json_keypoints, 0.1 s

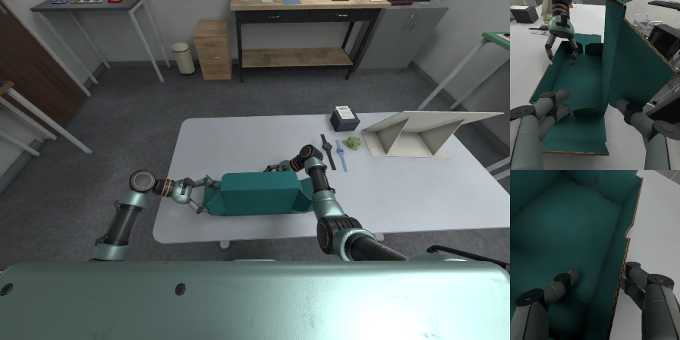R 516 -71 27, -6 65 -75, 87 40 28, 43, tips 0 -29 145, 12 31 147, -12 31 147. L 380 158 139, 3 -82 -58, -100 -4 0, 65, tips 0 39 145, 12 -43 147, -12 -43 146. Base. Head 0 57. Camera 118 -1 741, 54 0 -84, 0 -100 0
{"right": {"points": [523.5, -149.4, 117.6, 488.3, -83.8, 18.4, 543.1, -58.3, 35.7], "thumb": [0.0, -29.2, 145.2], "index": [11.5, 31.1, 146.8], "middle": [-11.5, 30.5, 146.7]}, "left": {"points": [375.7, 256.5, 207.7, 337.2, 156.7, 138.6, 422.2, 160.3, 138.5], "thumb": [0.0, 39.3, 145.1], "index": [11.5, -43.0, 146.8], "middle": [-11.5, -42.7, 146.4]}, "base": [0.0, 0.0, 0.000], "head": [-0.001, 1.001]}

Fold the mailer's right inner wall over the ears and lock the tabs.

{"right": {"points": [518.4, -145.4, 103.3, 479.3, -81.5, 2.3, 544.7, -51.5, 24.0], "thumb": [0.0, -43.2, 148.2], "index": [11.5, 27.3, 146.3], "middle": [-11.5, 31.2, 146.3]}, "left": {"points": [376.9, 256.8, 206.0, 333.9, 156.8, 137.2, 427.0, 160.5, 136.8], "thumb": [0.0, 47.3, 145.1], "index": [11.5, -43.4, 146.8], "middle": [-11.5, -43.1, 146.5]}, "base": [0.0, -0.2, 0.000]}
